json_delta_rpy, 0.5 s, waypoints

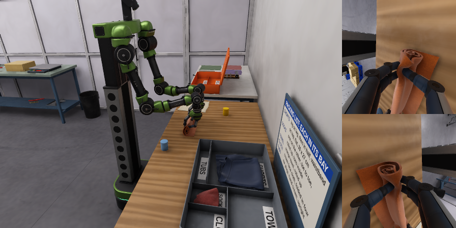R 440 -91 69, -57 7 -82, -81 8 58, 7, tips 0 -18 142, 12 6 148, -12 7 148. L 442 85 70, -57 -6 -82, 81 6 -58, 2, tips 0 15 143, 12 -5 147, -12 -4 148. Base. Camera 684 -1526 849, -22 88 -42, 97 22 -5

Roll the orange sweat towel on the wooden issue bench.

{"right": {"position": {"x": 37.8, "y": -0.7, "z": -15.7}, "rotation": {"roll": 1.3, "pitch": 13.7, "yaw": 0.2}, "grip": 0.00, "thumb": {"thumb_x": 0.0, "thumb_y": 20.2, "thumb_z": -8.0}, "index": {"index_x": 0.0, "index_y": -22.8, "index_z": -12.4}, "middle": {"middle_x": 0.0, "middle_y": -22.3, "middle_z": -12.2}}, "left": {"position": {"x": 38.3, "y": 0.0, "z": -15.6}, "rotation": {"roll": -1.0, "pitch": 13.6, "yaw": 0.3}, "grip": 0.00, "thumb": {"thumb_x": 0.0, "thumb_y": -21.6, "thumb_z": -10.4}, "index": {"index_x": 0.0, "index_y": 19.0, "index_z": -10.9}, "middle": {"middle_x": 0.0, "middle_y": 21.5, "middle_z": -12.3}}, "base": {"forward": 0.1, "left": 0.0, "turn_left": 0.0}}
